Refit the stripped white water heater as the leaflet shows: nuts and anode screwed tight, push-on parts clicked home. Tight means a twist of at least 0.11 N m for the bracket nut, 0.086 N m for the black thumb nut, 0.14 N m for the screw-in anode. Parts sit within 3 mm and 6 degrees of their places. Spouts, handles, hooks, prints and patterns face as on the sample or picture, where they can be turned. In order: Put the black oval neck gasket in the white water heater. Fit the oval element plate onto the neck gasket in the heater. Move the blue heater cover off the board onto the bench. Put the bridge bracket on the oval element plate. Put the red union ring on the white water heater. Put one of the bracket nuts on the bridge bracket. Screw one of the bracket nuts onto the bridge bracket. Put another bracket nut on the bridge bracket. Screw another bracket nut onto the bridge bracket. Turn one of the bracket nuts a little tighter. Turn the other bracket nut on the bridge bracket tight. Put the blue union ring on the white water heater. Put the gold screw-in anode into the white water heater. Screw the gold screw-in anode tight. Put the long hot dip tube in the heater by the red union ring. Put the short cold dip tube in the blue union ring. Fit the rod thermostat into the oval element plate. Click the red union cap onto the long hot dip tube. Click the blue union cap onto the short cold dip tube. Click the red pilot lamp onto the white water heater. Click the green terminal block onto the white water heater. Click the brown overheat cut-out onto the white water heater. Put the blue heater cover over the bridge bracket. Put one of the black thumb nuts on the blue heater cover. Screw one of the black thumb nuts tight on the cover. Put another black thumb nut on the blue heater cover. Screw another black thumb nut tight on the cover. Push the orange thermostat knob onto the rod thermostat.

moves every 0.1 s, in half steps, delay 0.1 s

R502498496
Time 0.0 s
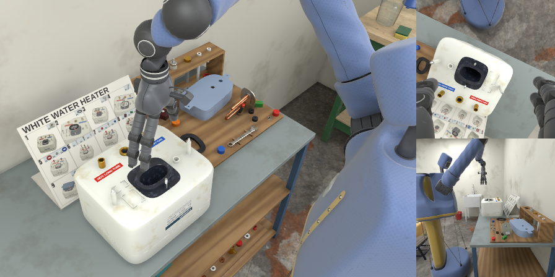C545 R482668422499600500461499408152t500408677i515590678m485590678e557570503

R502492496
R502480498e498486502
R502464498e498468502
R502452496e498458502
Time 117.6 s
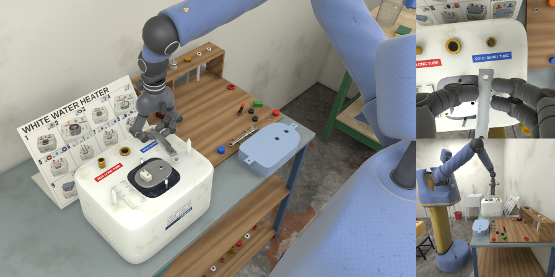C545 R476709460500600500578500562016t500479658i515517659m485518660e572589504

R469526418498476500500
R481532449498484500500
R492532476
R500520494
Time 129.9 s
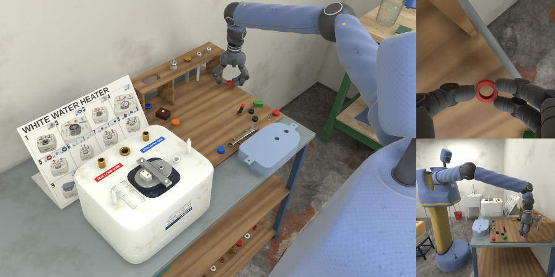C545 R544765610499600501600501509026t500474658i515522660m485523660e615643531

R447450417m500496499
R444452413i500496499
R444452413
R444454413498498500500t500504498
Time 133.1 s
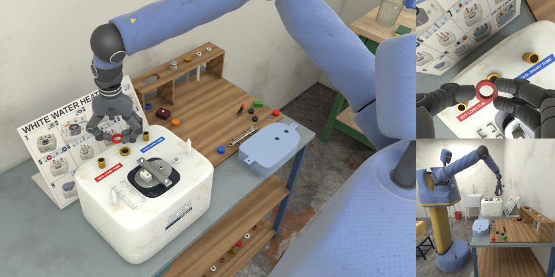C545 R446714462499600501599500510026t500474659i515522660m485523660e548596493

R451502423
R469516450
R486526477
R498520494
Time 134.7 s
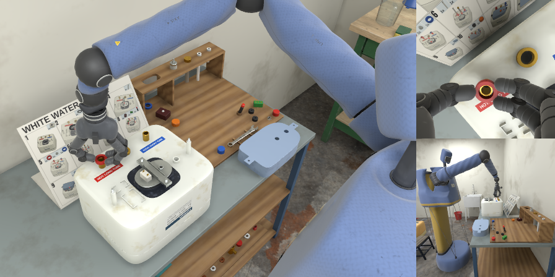C545 R437722450495600504599505511026t500474659i515522660m485523660e537602487

R500510498
R500508496
R500508496
R500508496
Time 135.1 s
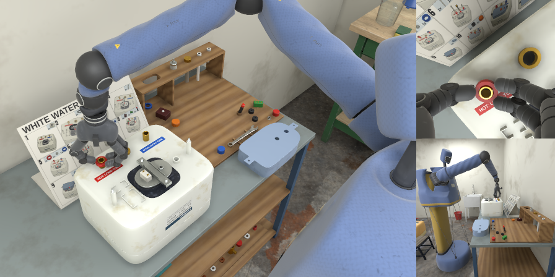C545 R437724450495600503599505511026t500474659i515522660m485523660e536604487

R500508498
R500508498
R500508498
R500508496e496504498
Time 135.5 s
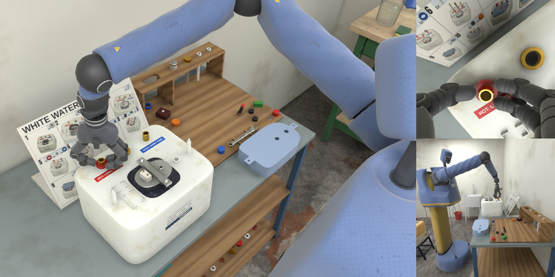C545 R437726450495600503599505511026t500474659i515522660m485523660e536605487

R500508496
R500506498
R500504498
R500498498
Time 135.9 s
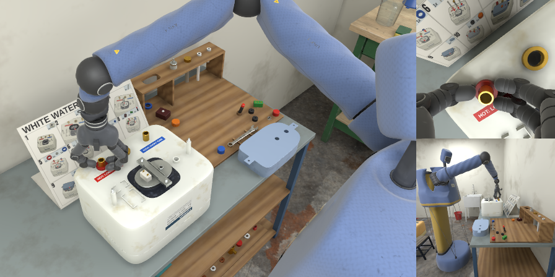C545 R437728450495600503599505511026t500474659i515522660m485522659e535605487

hold
hold
hold
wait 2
Rt500503499i500498500m500498499
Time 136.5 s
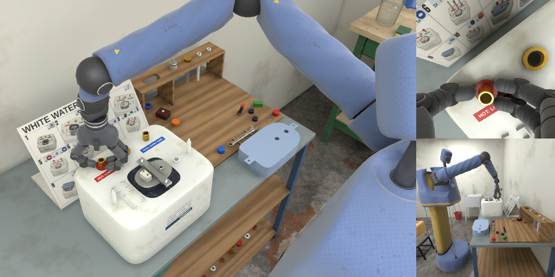C545 R437728450495600503599505511026t500474659i515522660m485522660e536605487

Rt500501500i500499500m500499500
Rt500499500i500501500m500501500
Rt500497500i500503500m500503500
Rt500496500i500504500m500504500
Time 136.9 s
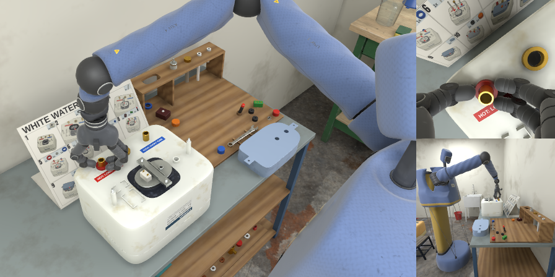C545 R437728450495600503599505510027t500473660i515522660m485523660e536605487

Rt500494500i500508500m500507500
Ri500507500m500509501
Rt500497499i500507500m500508501
Ri500505500m500507501
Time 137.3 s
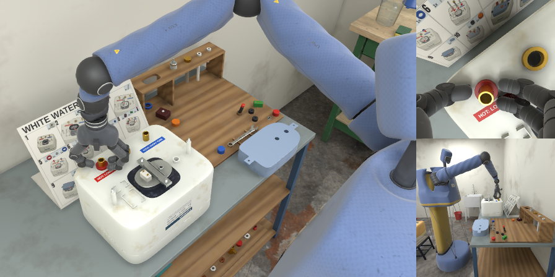C545 R437728450495600503599505510039t500468659i515529660m485529659e536605487

Ri500502500
R502492498m500504501
R502474496i500499500
R504452500500502500500t500509500i500493500m500494501
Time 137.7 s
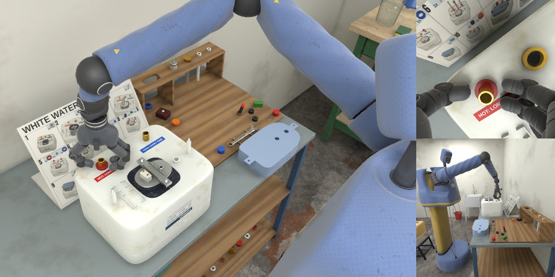C545 R437727450495600503599505510045t500466658i515533660m485535660e536604487

R512432507500506500500t500512500i500488500m500488500
R531432520500508500500
R557450540500510500500t500501500i500495500m500494500
R578472559498512498500t500499500i500498500m500495500
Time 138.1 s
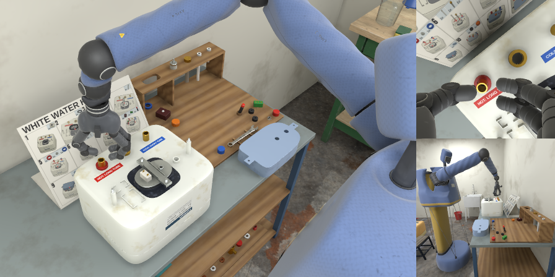C545 R442714453494600504600505506024t500477658i515522660m485525660e545597491

R586486567498514498500t500499500i500499500e580490555
R586492565500514498500t500502500
R586494563500514498500t500500499i500498499m500498499
R584496561500512498500t500501500i500499500m500499500
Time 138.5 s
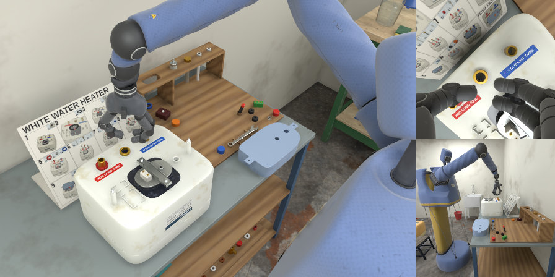C545 R458711466495600503600505497022t500476659i515521660m485521660e559595500

R584496563500512498500t500501500
R586498563498512498500i500501500e589502540
R586498563498512498500
R586496565500512498500
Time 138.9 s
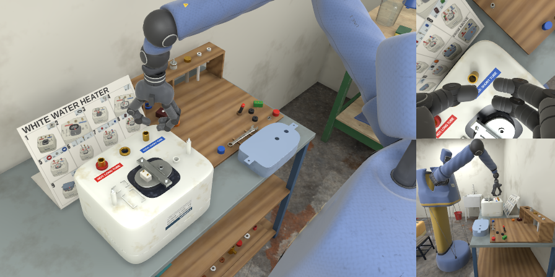C545 R477711480495600503599505488020t500477658i515520660m485520660e579595511

R586496565500510498500
R584498563500510498500e590506526
R584500563500512498500e585480509
R586500563500512498500e584478505
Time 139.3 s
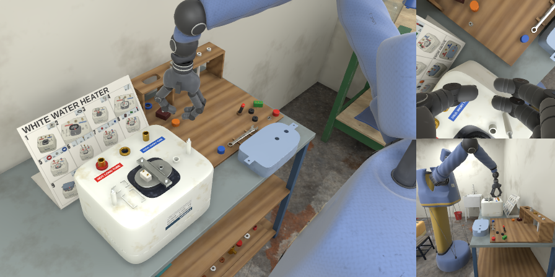C545 R498712497496600502598504478021t500477658i515521660m485520660e605594518

R586502561500512498500e587496510
R586510563500512498500e585518517
R584516565500512498500e585522515
R582520563500512498500
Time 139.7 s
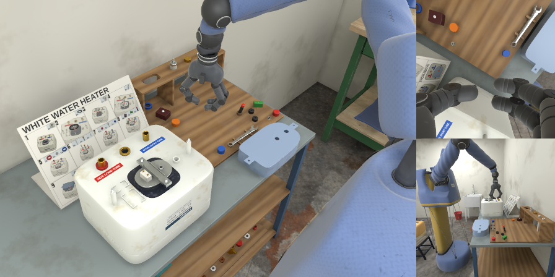C545 R514713509497600502596504471021t500477658i515521660m485520660e619594520

R582524561500512498500
R582530559500512498500
R580534559502512498500e573532507
R578538557502512500500e573544507
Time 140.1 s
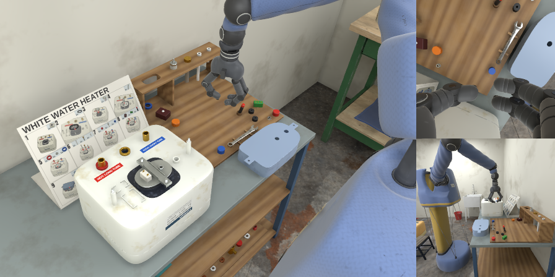C545 R532719523498600501593503462021t500477658i515521660m485520660e638601522

R576542555500512500500e575556509
R578550555500512498500e565556508
R574552553500512498500e556544502
R572554554502510498500e554542501
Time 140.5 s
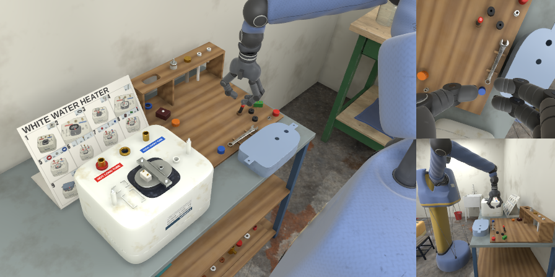C545 R551731538498600501588502453021t500477658i515521660m485520660e656613524

R571554552502510500500e552542499
R571556552500512500500e552538497
R572556554500512500500
R571556552502512498500
